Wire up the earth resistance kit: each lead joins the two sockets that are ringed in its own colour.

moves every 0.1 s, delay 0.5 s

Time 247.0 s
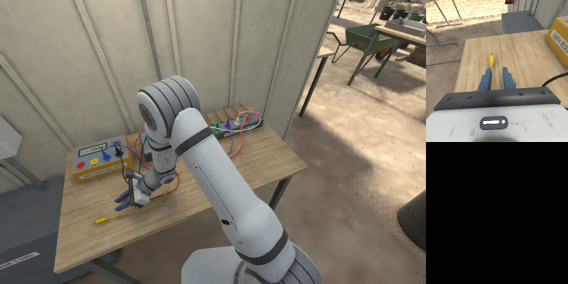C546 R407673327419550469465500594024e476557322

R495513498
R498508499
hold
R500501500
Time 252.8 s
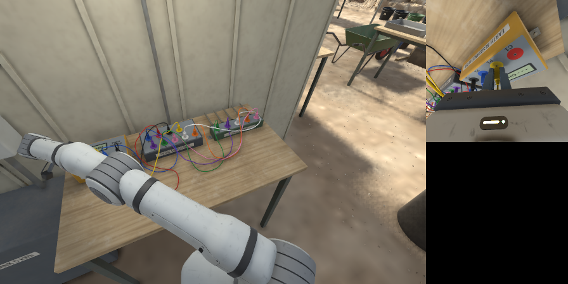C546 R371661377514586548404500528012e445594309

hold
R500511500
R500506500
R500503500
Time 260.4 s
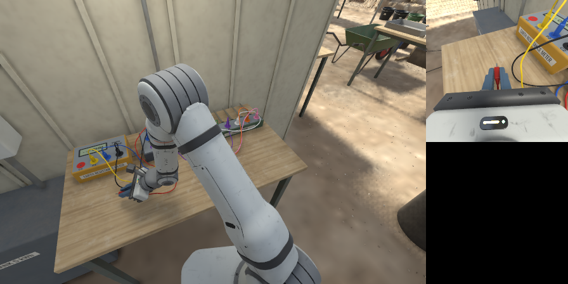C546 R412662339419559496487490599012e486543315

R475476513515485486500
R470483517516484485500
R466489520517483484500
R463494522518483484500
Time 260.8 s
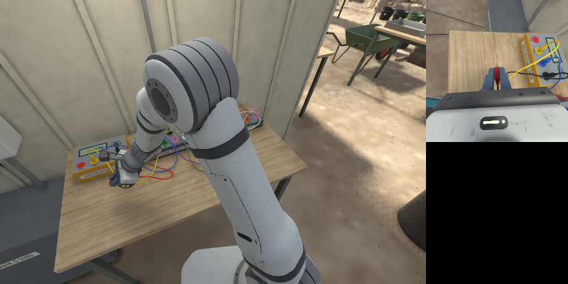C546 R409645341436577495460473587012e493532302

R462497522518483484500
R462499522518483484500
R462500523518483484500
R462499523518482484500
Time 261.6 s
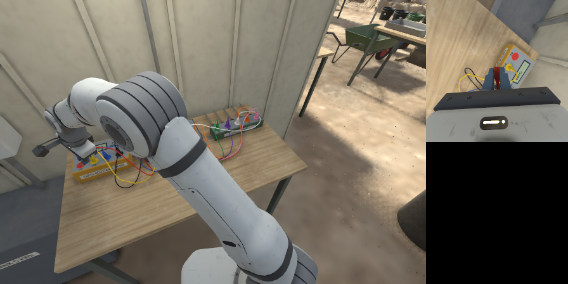C546 R381636357474595516414470541012e471547303

R479532514517484487500
R489536507511489491500
R496533503506495495500
R500523501
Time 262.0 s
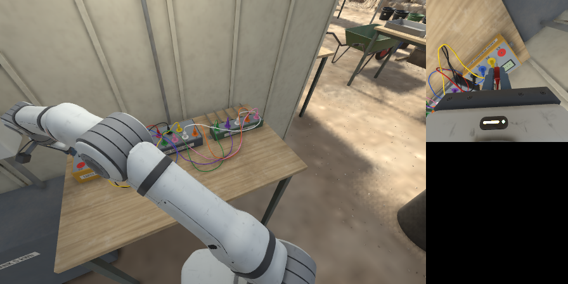C546 R366637366490593535402486511012e454570305

R500513499
hold
R500502500
hold
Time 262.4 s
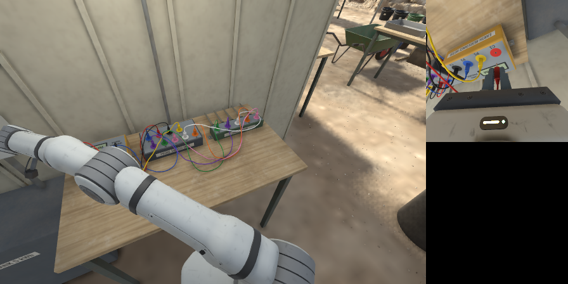C546 R360651370497587549400500494012e446586304

hold
hold
hold
hold
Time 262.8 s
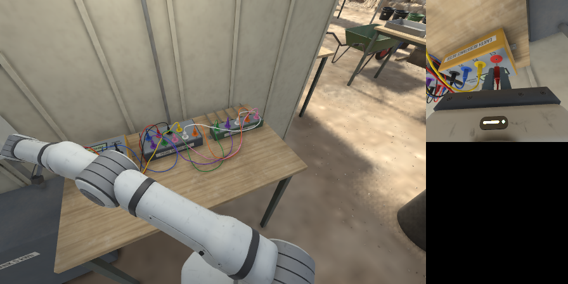C546 R360655370497587550400500493012e446587304

hold
hold
R500503500502499500500
R500507501504499500500
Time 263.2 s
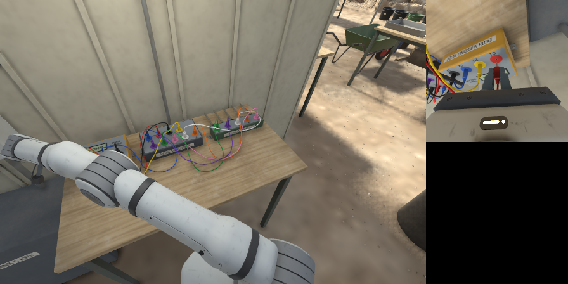C546 R360655370497587550400500494012e446587304

R500508500
R500507501
R500505503
R501505504
R500504503
R500503501
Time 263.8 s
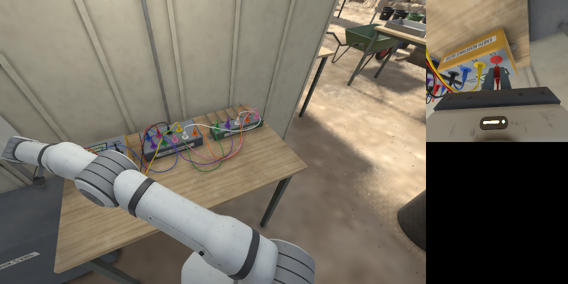C546 R360656370496585553400500493012e445587304

R500504500
R500505500
R500505500
hold
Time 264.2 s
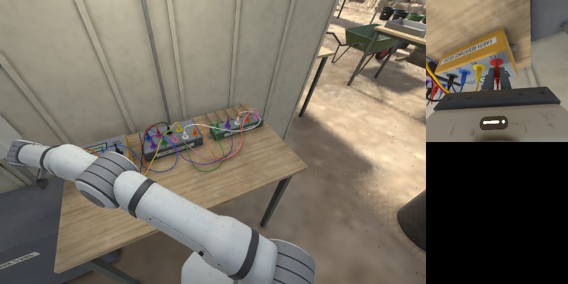C546 R360659372496585553400500493012e445588304

hold
hold
R500507500
R500511500
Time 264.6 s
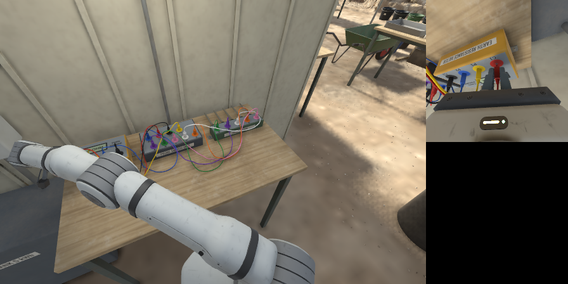C546 R360660372496585553400500493012e445589304

R500514500
R500515500
R500518500
R500519500
R500516500
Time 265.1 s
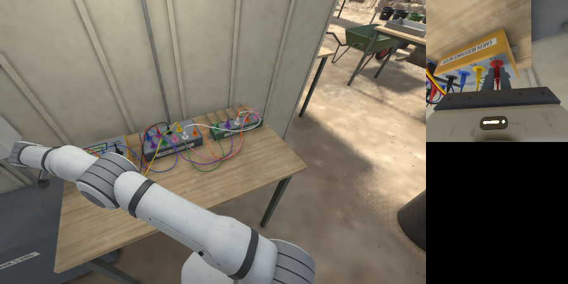C546 R360660372496585553400500493012e445589304

R500515500
R500511500
R500506500
R500502500
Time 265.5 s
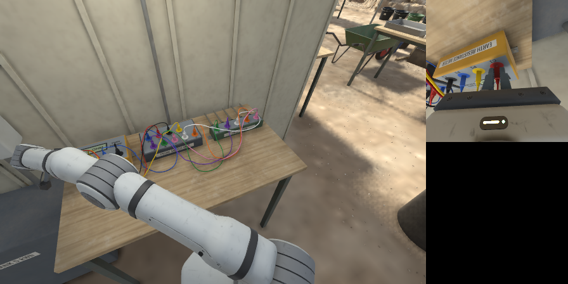C546 R359662372496584554400500493012e444590304

R500499500
hold
R500498500500500500500
hold
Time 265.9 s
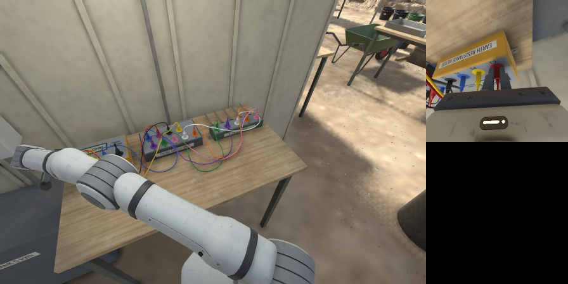C546 R360662372496584554400500493012e444590304

hold
R500498500500500500512
hold
R501499499
hold
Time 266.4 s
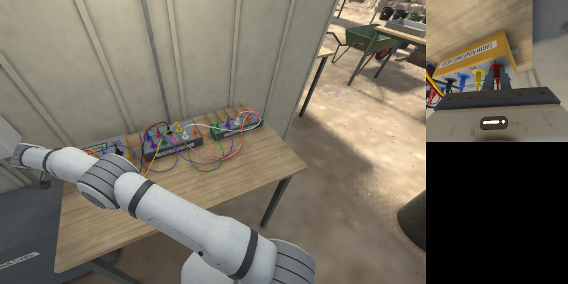C546 R360662371496585553400500493012e445590304

hold
hold
hold
hold
R500501500
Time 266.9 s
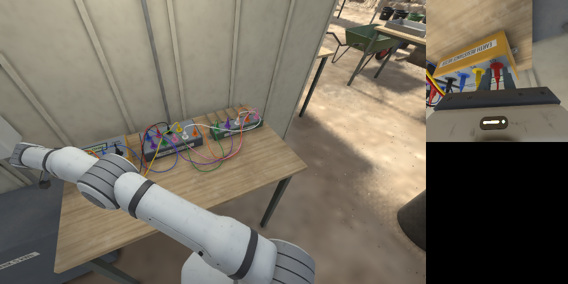C546 R360662371496585553400500493024e445590304

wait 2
R500500500
hold
R500499500
R500495498
R501489494
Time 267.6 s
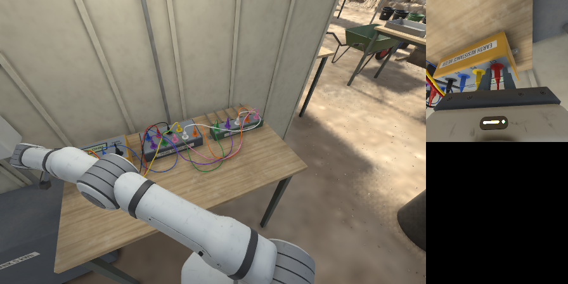C546 R360662371496585553400500493024e445590304

R501477487
R502465481
R504457474
R507455468
R511458462
R516464459
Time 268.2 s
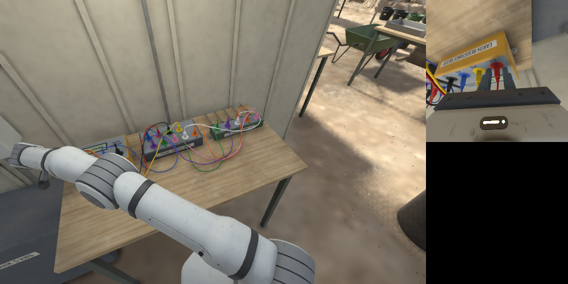C546 R360659370496585553400500493024e446585303

R518469456
R519471455
R519475458
R517478463
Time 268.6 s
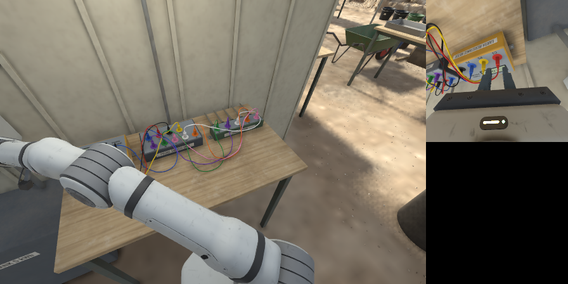C546 R362642358496585553400500493024e450568295

R512485474
R506491485
R502497495
R501499499
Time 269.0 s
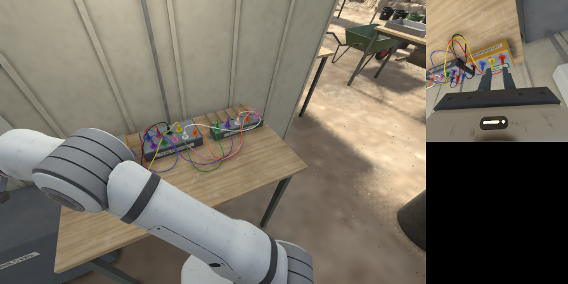C546 R370629340496584553400500492024e459552285

hold
hold
hold
hold
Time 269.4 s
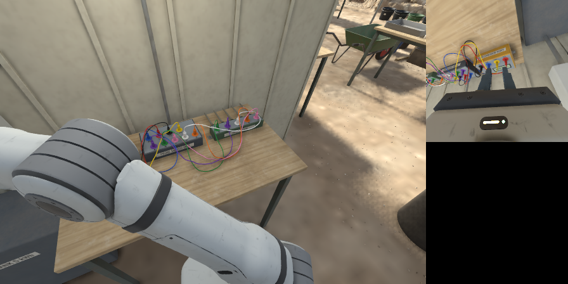C546 R374623331496584553400500493024e463546281

hold
hold
hold
hold
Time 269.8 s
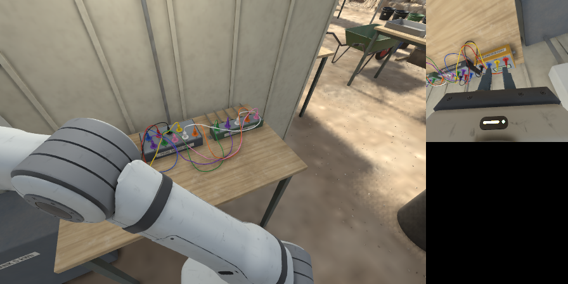C546 R374623331496585553400500493024e463546281

R500500500
hold
hold
R500500500
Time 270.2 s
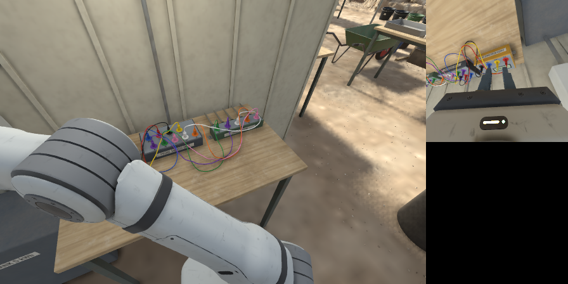C546 R374623331496585553400500493024e463546281

done
